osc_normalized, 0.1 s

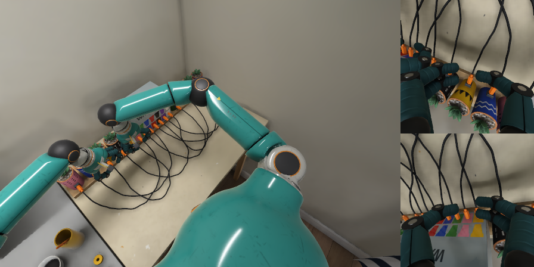R 552 -5 113, 5 -20 -98, 5 98 -20, 25, tips 0 -22 130, 12 21 131, -12 20 131. L 530 125 121, 14 -31 -94, -35 87 -34, 25, tips 0 22 129, 12 -21 131, -12 -21 131. Base. Camera 49 84 786, 46 -38 -81, -65 -76 -2

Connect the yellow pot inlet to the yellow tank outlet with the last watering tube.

[-0.087, -0.016, 0.054, 0.000, 0.000, 0.000, 0.59, 0.000, 0.000, 0.000, 0.000, 0.000, 0.000, 0.000, 0.000, 0.000, -0.086, -0.010, 0.082, 0.000, 0.000, 0.000, 0.60, 0.000, 0.000, 0.000, 0.000, 0.000, 0.000, 0.000, 0.000, 0.000, 0.000, 0.000, 0.000]
